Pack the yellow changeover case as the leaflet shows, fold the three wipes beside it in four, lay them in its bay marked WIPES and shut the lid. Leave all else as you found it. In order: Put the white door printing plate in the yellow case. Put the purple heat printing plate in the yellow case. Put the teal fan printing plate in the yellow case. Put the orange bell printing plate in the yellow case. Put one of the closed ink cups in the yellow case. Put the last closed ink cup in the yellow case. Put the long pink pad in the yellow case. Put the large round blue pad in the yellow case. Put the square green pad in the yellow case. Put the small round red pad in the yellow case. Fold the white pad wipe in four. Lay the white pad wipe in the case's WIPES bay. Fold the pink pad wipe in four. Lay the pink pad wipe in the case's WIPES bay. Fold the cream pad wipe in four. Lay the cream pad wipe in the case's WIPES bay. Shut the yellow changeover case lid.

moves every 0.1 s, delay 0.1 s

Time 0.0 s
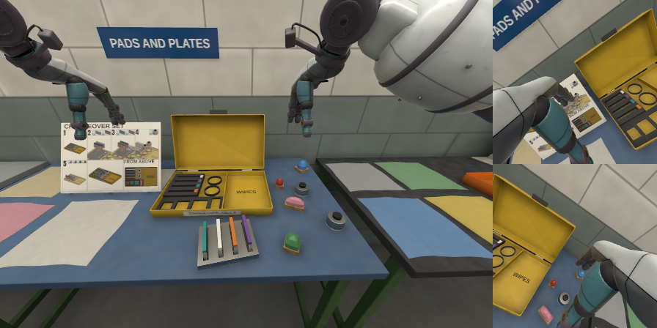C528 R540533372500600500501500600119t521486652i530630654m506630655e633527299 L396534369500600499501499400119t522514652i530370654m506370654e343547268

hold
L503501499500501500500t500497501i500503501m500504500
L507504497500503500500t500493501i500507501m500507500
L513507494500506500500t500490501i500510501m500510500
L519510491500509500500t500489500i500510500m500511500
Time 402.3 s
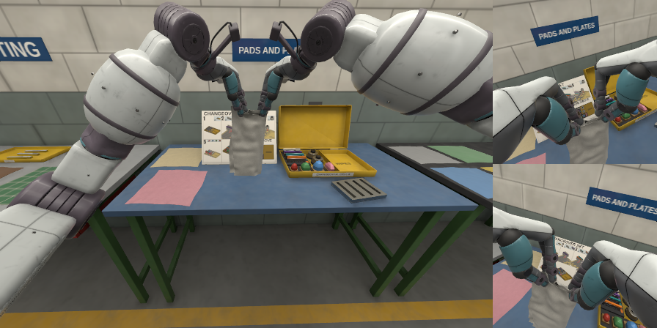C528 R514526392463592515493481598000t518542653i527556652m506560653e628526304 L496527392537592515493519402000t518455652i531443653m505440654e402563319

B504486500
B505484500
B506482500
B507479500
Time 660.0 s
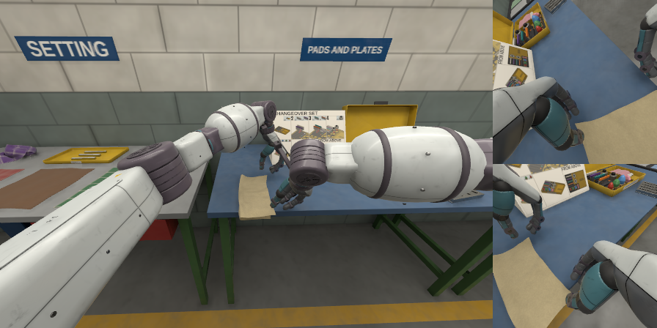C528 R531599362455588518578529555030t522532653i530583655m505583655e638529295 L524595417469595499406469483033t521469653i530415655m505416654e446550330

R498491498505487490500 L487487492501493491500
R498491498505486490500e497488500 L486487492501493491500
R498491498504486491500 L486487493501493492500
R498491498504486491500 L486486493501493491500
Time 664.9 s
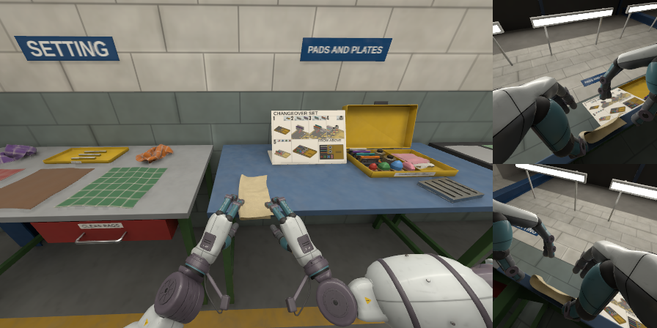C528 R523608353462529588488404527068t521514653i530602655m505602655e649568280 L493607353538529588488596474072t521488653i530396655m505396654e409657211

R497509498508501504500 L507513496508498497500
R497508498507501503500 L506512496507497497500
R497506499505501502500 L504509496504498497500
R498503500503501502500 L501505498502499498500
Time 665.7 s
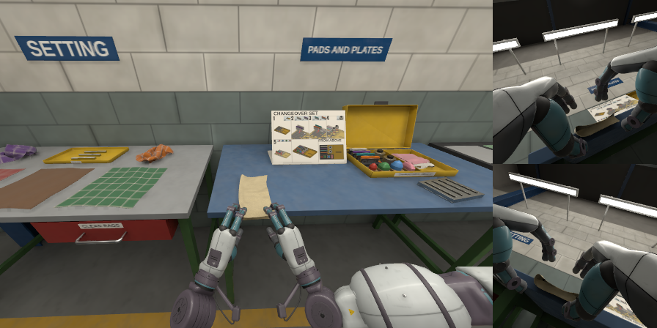C528 R522611352463517591494402516068t521514653i530602655m505602655e644576283 L496612351536517592494598484072t521488653i530396655m505396654e446662194

hold
R499500501 L501500502
R498501503 L502501504
R497501507 L503502507
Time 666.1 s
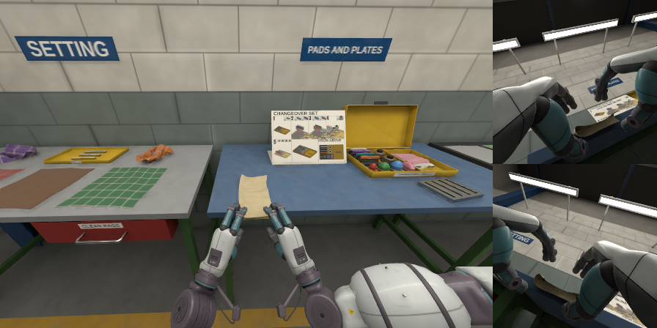C528 R522611353463517591494402516068t521514653i530602655m505602655e644576283 L496612352536518592494598484072t521488653i530396655m505396654e446662195

R496502510e495499507 L504502510
R496502511e494499508 L505501512
R495503511e494500508 L505502512
R495503511 L504503511
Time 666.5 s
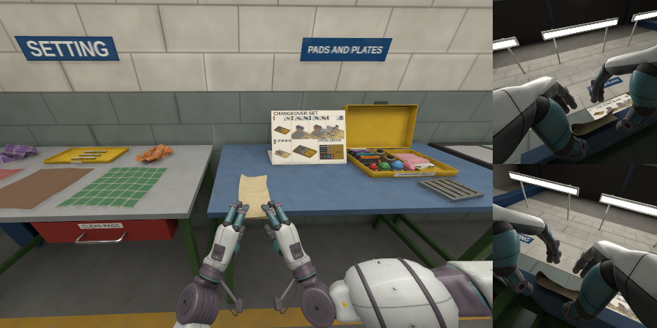C528 R520612357463518591493402516068t521514653i530602655m505602655e641576286 L498613356536518592494598484072t521488653i530396655m505396654e448663199

R495502510 L504502511
R497501507 L503502508
R499500504 L502501505
R500500502
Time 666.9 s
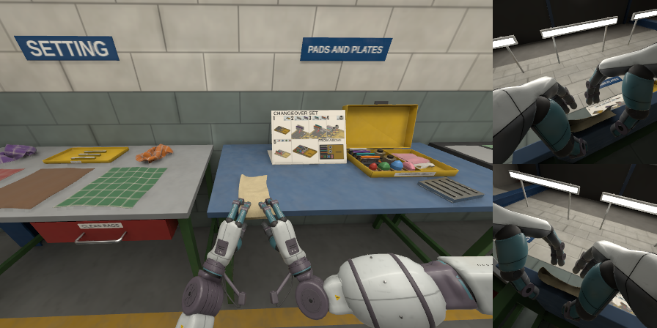C528 R518612360462518591494402516068t521514653i530602655m505602655e640577288 L499613360536518592494598484072t521488653i530396655m505396654e450663203

hold
hold
hold
Rt500506500i500497500m500496500 Lt500495500i500504500m500503500
Rt500508500i500495500m500495500 Lt500494500i500505500m500505500
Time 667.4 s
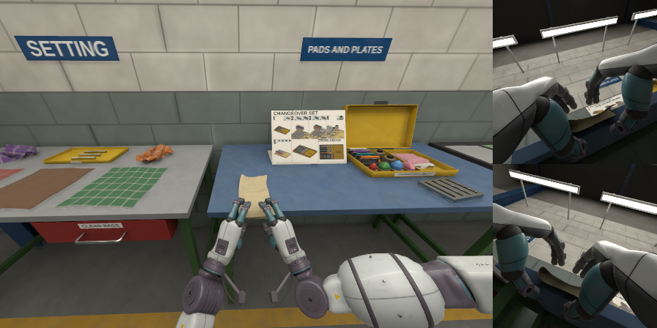C528 R518612361463518591494402516067t522515653i530602655m505601655e639577288 L499613360536518592494598484071t521488653i530397655m505397654e450663203

Rm500495500 Lt500494500i500505500
Rt500504500i500495500m500495500 Lt500496500i500505500m500505500
Rt500503500i500495500m500495500 Lt500496500i500505500m500505500
Rt500503500i500495500m500495500 Li500505500m500505500
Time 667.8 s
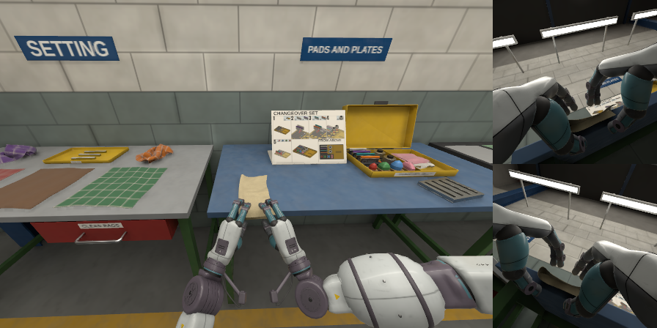C528 R518612361463518591494402516053t522522653i530595655m505595655e639577288 L499613360536518592494598484058t521481653i530403655m505403654e450663203

Rt500504500i500494500m500495500 Lt500496500i500505500m500505500
Rt500504500i500494500m500495500 Lt500496500i500505500m500505500
Rt500504500i500494500m500495500 Lt500496500i500505500m500505500
Rt500504500i500494500m500495500 Lt500496500i500505500m500505500
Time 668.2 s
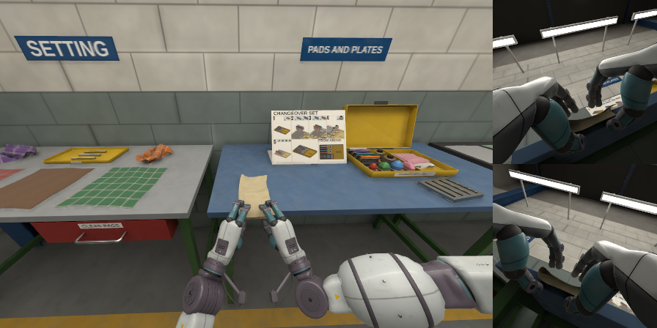C528 R518612361463518591494402516042t522526653i530588655m505588655e639577288 L499613360536518592494598484047t521477653i530410655m506409654e450663203

Rt500504500i500494500m500495500 Lt500496500i500505500m500505500
Rt500505500i500494500m500495500 Lt500495500i500505500m500505500
Rt500505500i500494500m500495500 Lt500495500i500505500m500505500
Rt499505500i500494500m500495500 Lt500495500i500505500m500505500
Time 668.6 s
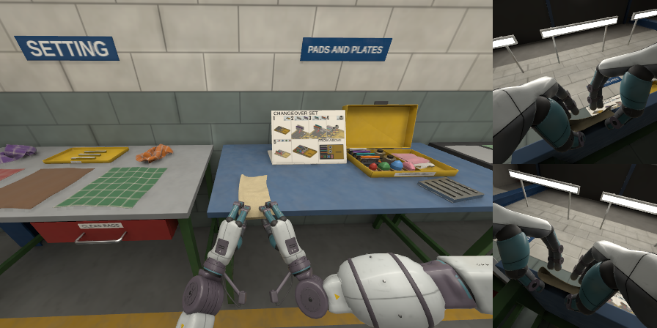C528 R518612361463518591494402516032t522530654i530582655m505583655e639577288 L499613360536518592494598484037t522472653i530415655m506415654e450663203

Rt499505500i500494500m500495500 Lt500495500i500505500m500505500
Rt500505500i500494500m500495500 Lt500495500i500505500m500505500
Rt500506500i500494500m500495500 Lt500495500i500505500m500505500
Rt500506500i500493500m500495500 Lt500495500i500505500m500505500
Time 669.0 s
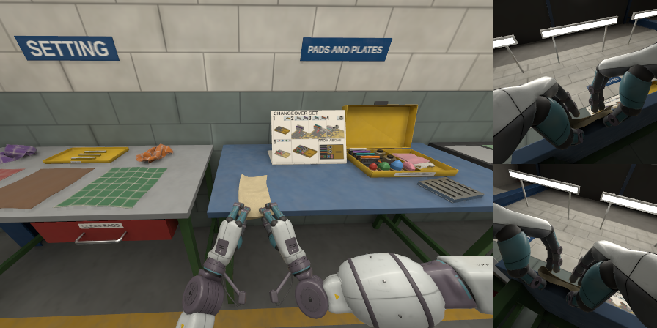C528 R518612361463518591494402516019t521536654i530575655m505577655e639577288 L499613360536518592494598484025t522467654i530421655m506421654e450663203

Rt500506500i500493500m500494500 Lt500495500i500505500m500505500
Rt500506500i500493500m500494500 Lt500495500i500506500m500505500
Rt500506500i500492499m500494500 Lt500495500i500506500m500505500
Rt500508499i500490498m500493499 Lt499494500i500506500m500505500
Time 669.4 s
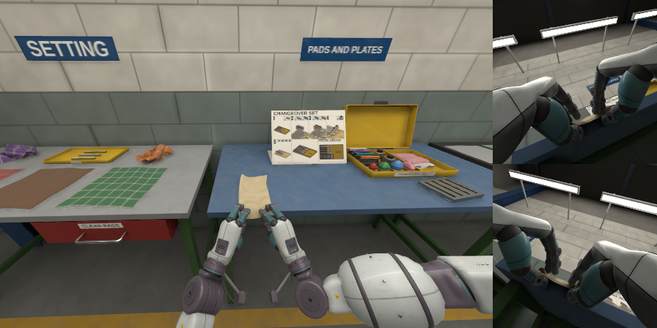C528 R518612361462517591494402516009t522541654i530569656m505571656e639577288 L499613360536518592494598484012t522460654i530429655m506428654e450663203

Rt500503499i500495498m500492499 L500501500t499494500i500506500m500505500
Rt500504499i500497499m501497499 Lt500494500i500506500m500505500
Rt501513496i500490497m501494497 Lt500494500i500506500m500505500
Rt502524492i499486494m501491495 Lt500494500i500506499m500506500
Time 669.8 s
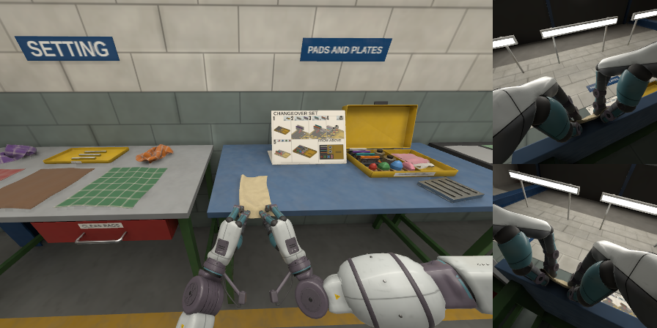C528 R518612361463517591494401516001t521544654i530562655m506569656e640577288 L499613360536517592494598484001t521454654i530434656m505432655e450663203

Rt503531488i499482492m501488494 Lt500493499m500507499
Lt500493499m500502499
Lt501485496i499511496m501507497
Lt502475491i499518493m501510495
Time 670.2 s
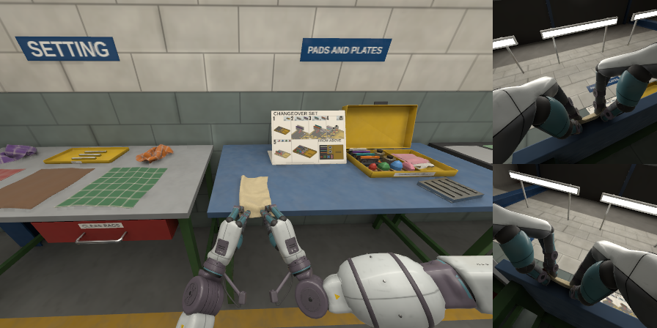C528 R518612361462517591494401516000t518547653i525564655m506567655e640577289 L499613360536517592494599484000t522453655i530434656m505433656e450663203

Lt503468487i498524490m501513494
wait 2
Lm502512494
R501503501
hold
Ri503479491
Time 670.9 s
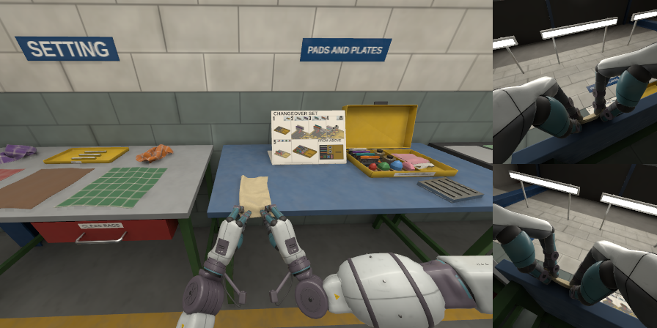C528 R518612360462517591494401516000t519548653i525564655m506567655e639577289 L499613360536517592494599484000t521451654i532435656m505434656e450663203

L500503500
R501502501
hold
R501502501 L499502501
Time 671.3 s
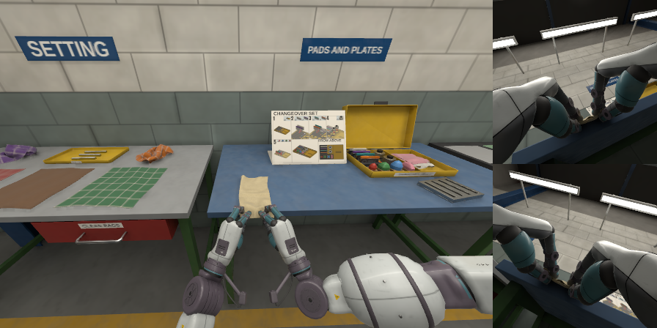C528 R518612360462517591493401516000t521548653i531563655m506566654e640577288 L499613360536517592494599484000t520451654i532436655m505434656e450663203

R501501500 L499502500
hold
R502501500
L499501500
R501501500
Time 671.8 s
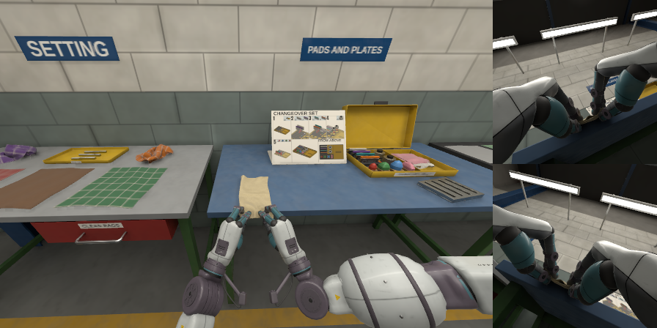C528 R518611360462517591493401516000t521548653i532563655m506565654e640576288 L499613359536517592494599484000t520451654i532436655m505435655e450663203

R501500500 L499501500
L499500500
hold
R501499500 L499500500
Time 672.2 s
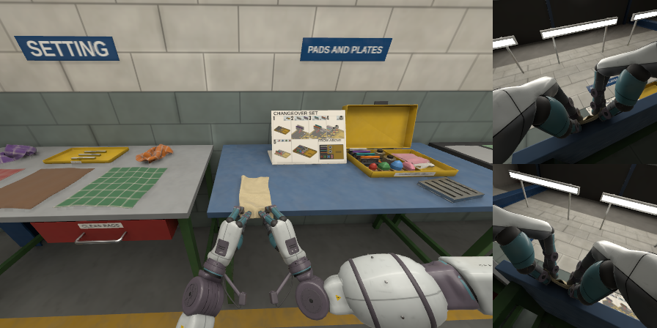C528 R518611360462517591493402516000t521548653i532563655m506564653e640576288 L499613359536517592494598484000t520451654i532436655m505436655e449663202

L499500499
R501499500 L499499499
R501499500
hold
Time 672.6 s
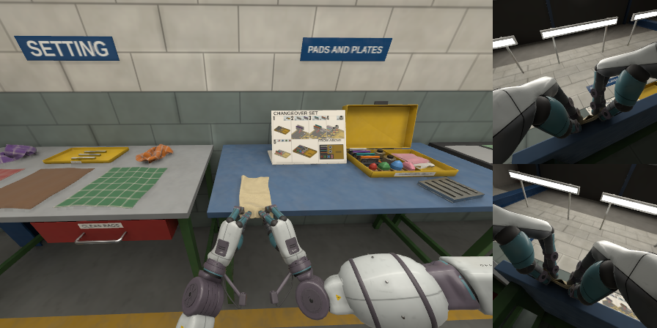C528 R518611360463517591493402516000t521548653i532563655m506563653e640576288 L500612359536517591494598484000t520451654i532436655m505436655e449663202

hold
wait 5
R501499500 L498499500
R501498500499500500500 L498498500
R501495500498500500500 L499495500498500500500
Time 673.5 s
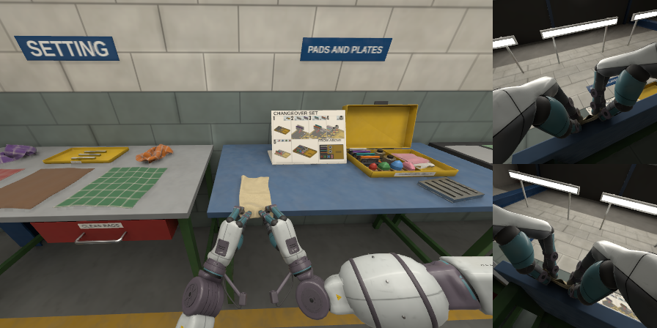C528 R518610360462518591494402516000t521548653i532563655m506563653e640576287 L500612359536517591494598484000t520451654i532436655m505436655e448663203

R500493499497500500500e503491500 L499493501497500500500
R500490499497500499500 L498490501497500500500
R500489500496500499500 L498488500496500500500
R501487501495500500500 L499486500495500500500
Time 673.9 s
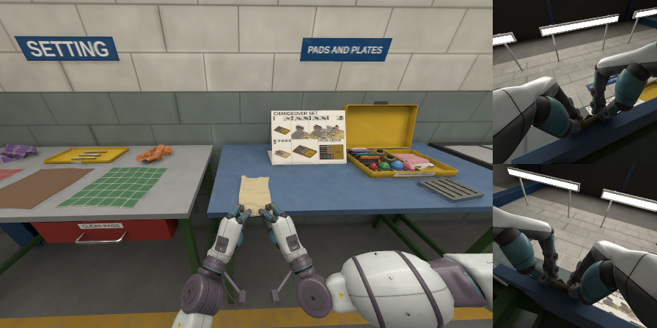C528 R518608359463521590493402520000t521548653i532563655m506563653e641573287 L500610359537520591494598480000t520451654i532436655m505436655e440663206

R501485501494500500500 L499485502494499500500
R500483503492500500500 L499483505492499500500e434482545
R500481507490500500500 L498481507490500500500e430475555
R499478510488500500500e507476499 L497479510488500500500
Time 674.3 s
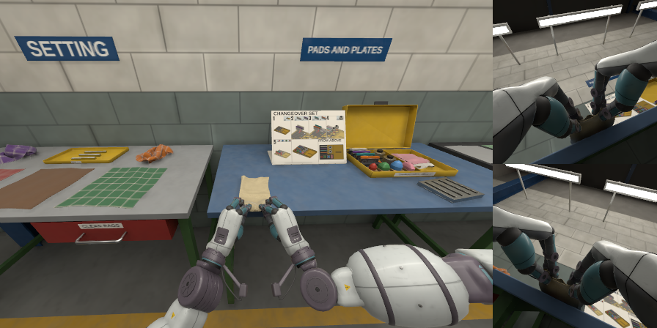C528 R518602360463529588493404528000t521549653i532563655m506563653e644569286 L500604360536528589495596472000t520451654i532436655m505436655e417659220

R500477512486500500500e506473499 L497478511486500501500
R500476513485500500500e505471500 L498476512485500501500
R499475513485500500500e504469501 L497476513485500501500
R500475513485500499500 L497476514484501501500
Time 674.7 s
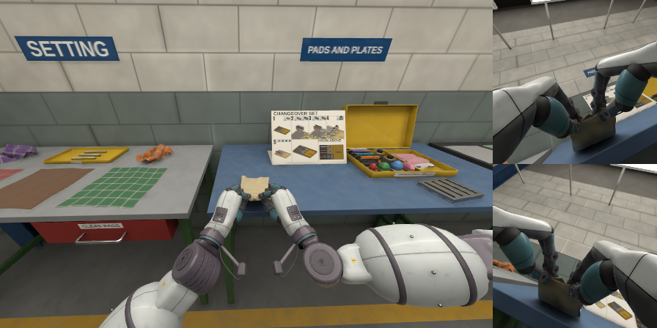C528 R517594365462545581493411546000t521549653i532563655m506563653e646558286 L499595365536544582495589454000t520451654i532436655m505436655e397646244

R499475513485500499500 L497476514484501500500
R500476514485500500500 L497476514484500500500
R500475514485501500500e500464502 L498476514485500501500
R500474514485501500500 L498475514485500501500
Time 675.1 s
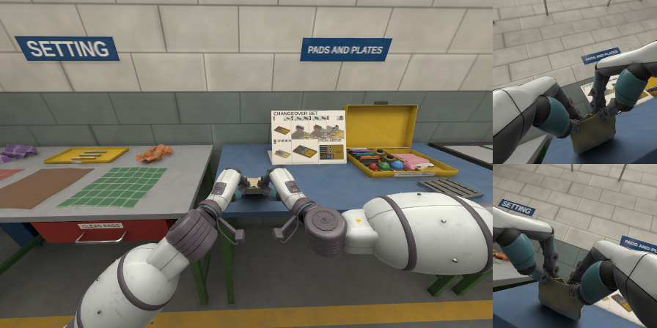C528 R517584371462563568493425566000t521549653i532563655m506563653e647542287 L498585371537563568495575434000t520450654i532436655m505436655e391631269

R499473514485500499500 L497474514485500501500e501466543
R499472514486500499500 L497472514486500500500e503466541
R499470513487500500500 L497471513487500500500
R498469511489500500500 L496470511488500501500
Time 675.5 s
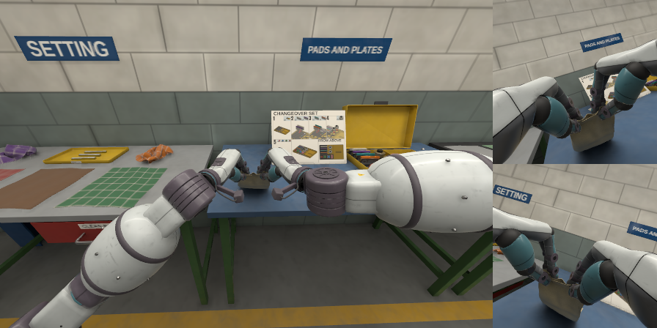C528 R516574376463576554493440580000t521549653i532563655m506563653e645528288 L498575376537575554495560420000t520450654i532436655m505436655e393618286

R499466512491500500500e492463499 L497467511490500501500
R499466511491500500500 L496466511491500500500
R498464511491501500500 L496464511491500500500
R498464511491501499500 L496464511491500501500
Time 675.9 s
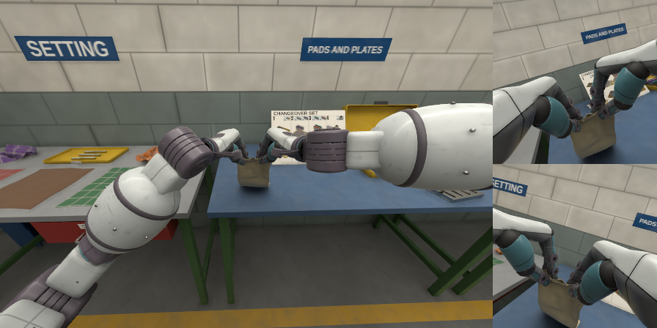C528 R515563380462582544493450586000t521549653i532563655m506563653e642517287 L497564379537582544494550413000t520450654i532436655m505436655e395609296

R499464512492500499500e492475499 L496465512492500501500
R499465512492500500500e492485502 L497465512492499500500
R499465512492500500500e492490504 L497465512492499500500
R498465512492500500500e490493507 L496465511492500500500
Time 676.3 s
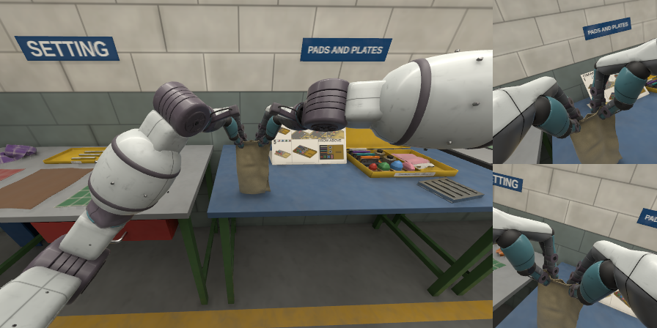C528 R514549384463587533493461592000t521549653i532563655m506563653e638507288 L496550384537586534494539408000t520450654i532436655m505436655e401596307

R498465512492500500500e489491507 L496466511492500500500
R498467511492500500500e489495509 L496467511492500500500
R498468511493500500500e488498511 L496468510492500501500
R499473510493500500500e488495509 L497472509493500501500
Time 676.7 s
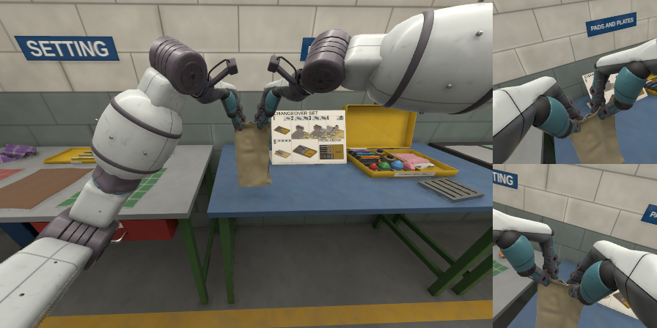C528 R513533388463590521492474596000t521549653i532563655m506563653e633504292 L495534388537590522494526404000t520450654i532436655m505436655e407578317

R499477508494501500500e489491506 L498477508495500500500
R500483505e493493503 L498484506497500500500
R500490503498500500500e496495501 L497490503498500500500
L498495501
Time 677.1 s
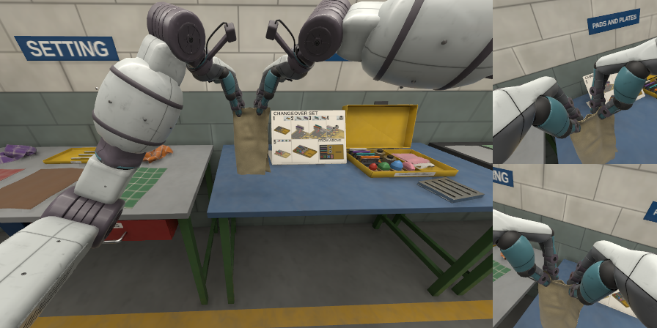C528 R512525391463592515493481598000t521549653i532563655m506563653e629501294 L494526391537592516494520402000t520450654i532436655m505436655e410572320

hold
R501500501
hold
hold
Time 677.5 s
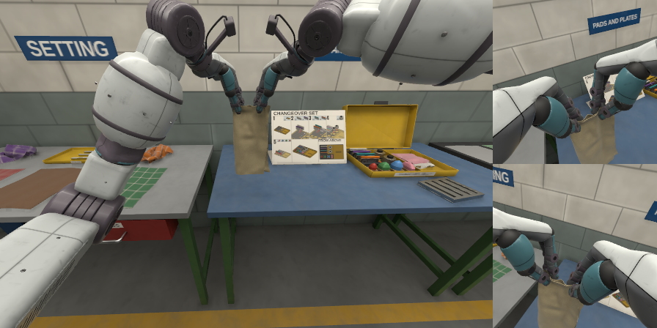C528 R512524391463592514493482598000t521549653i532563655m506563653e629500294 L494525391537592515494519402000t520450654i532436655m505436655e410570321

hold
hold
hold
hold
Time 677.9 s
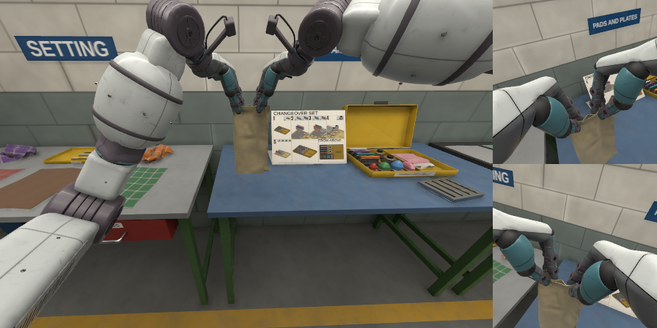C528 R512524391463592514493482598000t521549653i532563655m506563653e629500294 L494525391537592515494519402000t520450654i532436655m505436655e410570321

Le490493498
Le477482495
Le469474493
Le468471492
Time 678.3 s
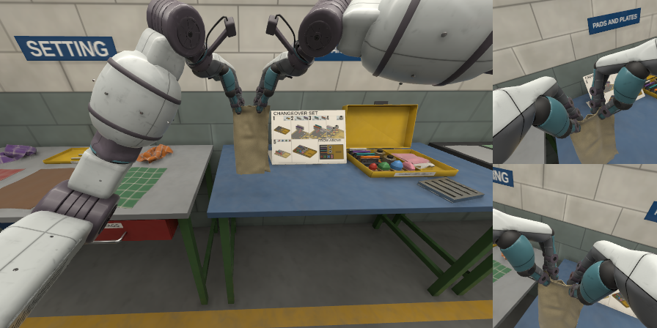C528 R512524391463592514493482598000t521549653i532563655m506563653e628501294 L494525391537592515494519402000t520450654i532436655m505436655e406567320

L499500500e469471491
Le471469490
Le473469489
Le476468489
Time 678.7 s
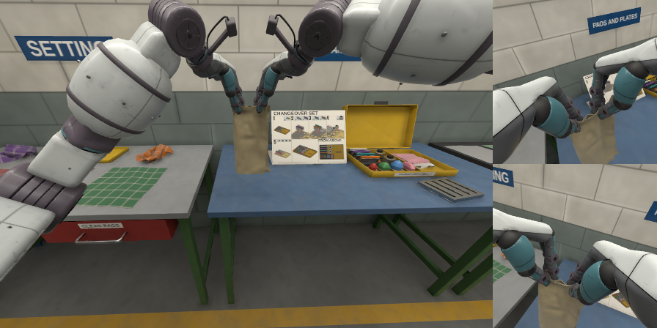C528 R512524391463592514493482598000t521549653i532563655m506563653e629500294 L494525391536592515494519402000t520450654i532436655m505436655e391551315

Le477468488
Le478468487
Li496521491e481467487
L499500500e484466487
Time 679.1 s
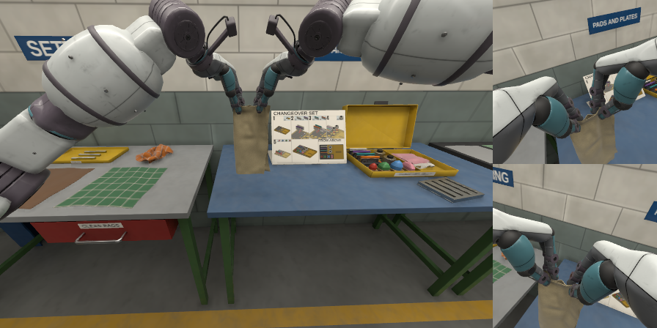C528 R512524391463592514493482598000t521549653i532563655m506563653e629500294 L494525391536592516494519402000t520450654i532436655m505436655e385541312

Le486466487
Re500500500 Le487467486
Le490468487
Le491466486
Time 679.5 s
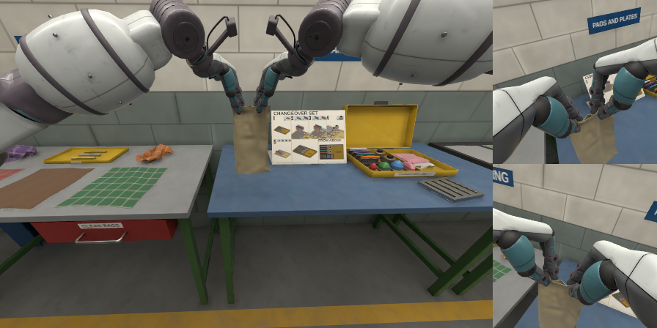C528 R512524391463592514493482598000t521549653i532563655m506563653e629500294 L494525391537592516494519402000t519450654i531436655m505436655e378524305

Le493467486
Le494469486
Le496476489
hold
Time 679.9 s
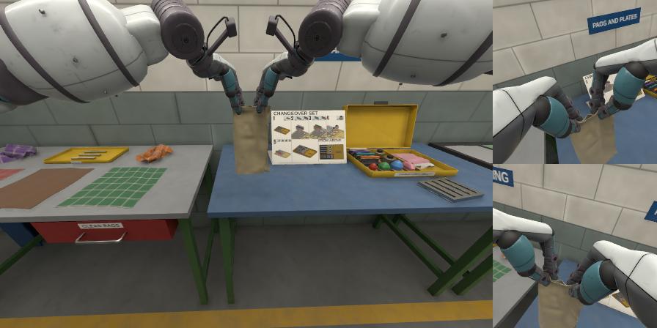C528 R512524391463592514493482598000t521549653i532563655m506563653e629501294 L494525391537592516494519402000t519450654i531436655m505436655e376514301

hold
L499501500
hold
hold
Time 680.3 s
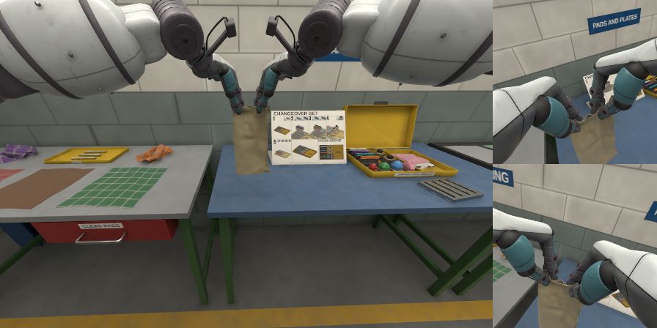C528 R512524391463592514493482598000t521549653i532563655m506563653e629501294 L494525391537592516494519402000t519450654i531436655m505436655e375511300

hold
hold
hold
hold
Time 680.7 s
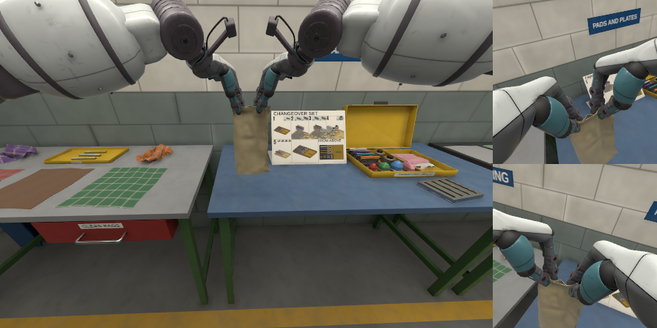C528 R512524391463592514493482598000t521549653i532563655m506563653e629501294 L494525391537592516494519402000t519450654i531436655m505436655e375511300

hold
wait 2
B500498500
B501497500
B501495500
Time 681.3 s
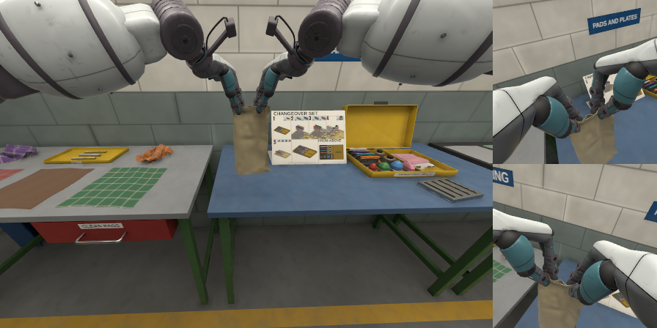C528 R512524391463592514493482598000t521549653i532563655m506563653e629501294 L494525391537592516495519402000t519450654i531436655m505436655e376511300

B501494500
B501492500
B502490500
B502489500
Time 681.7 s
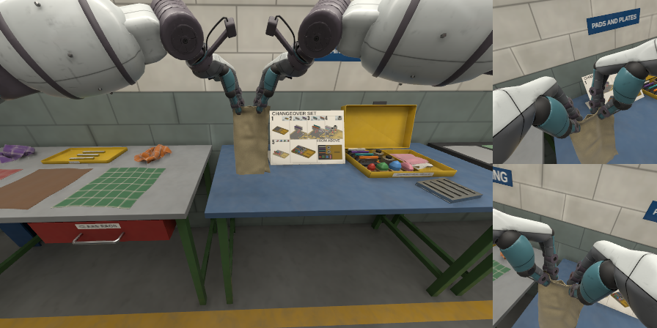C528 R512524391463592514493482598000t521549653i532563655m506563653e629501294 L494525391537592516495519402000t519450654i531436655m505436655e376511300

B502487500
B502486500
B503484500
B503483500
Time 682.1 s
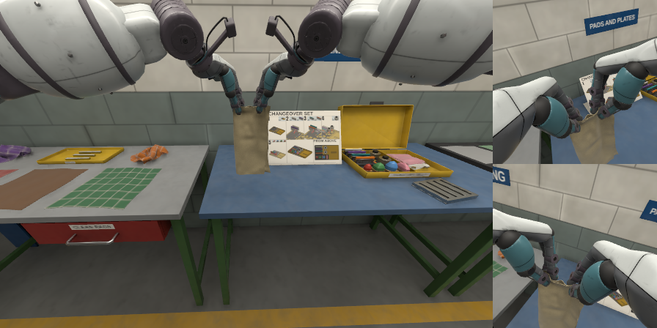C528 R512524391463592514493482598000t521549653i532563655m506563653e630501294 L494525391537592516495519402000t519450654i531436655m505436655e376511300

B503481500
B504480500
B504478500
B504477500
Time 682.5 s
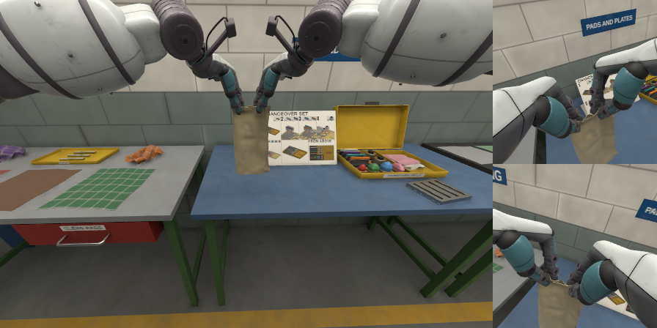C528 R512524391463592514493482598000t521549653i532563655m506563653e629501294 L494525391537592516495519402000t519450654i531436655m505436655e375511300

B504476500
B505474500
B505473500
B505472500
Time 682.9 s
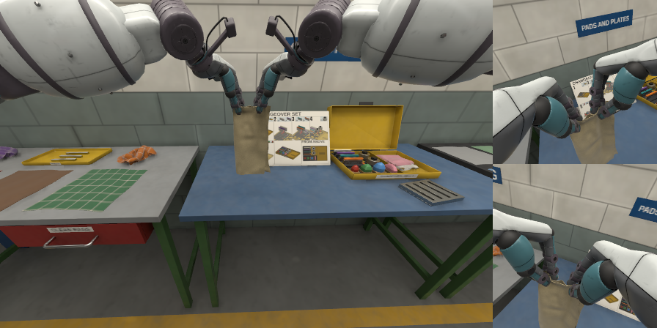C528 R512524391463592514493482598000t521549653i532563655m506563653e629501294 L494525391537592516495519402000t519450654i531436655m505436655e375511300

B505471500
B505469500
B506468500
B506467500
